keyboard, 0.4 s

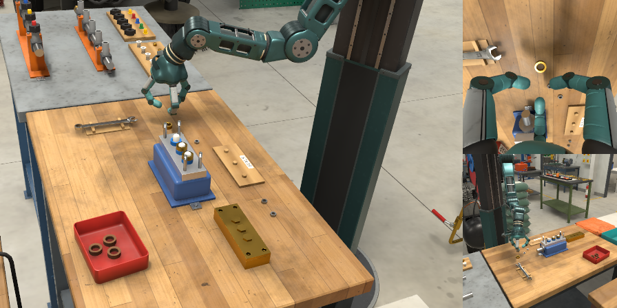R -108 740 1315, 1 100 0, 98 -1 -18, 36, tips 0 -26 137, 23 13 136, -23 13 136. Base. Camera 807, 5 55 83, 100 -9 0

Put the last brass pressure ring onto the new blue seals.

> a3 f40 w12
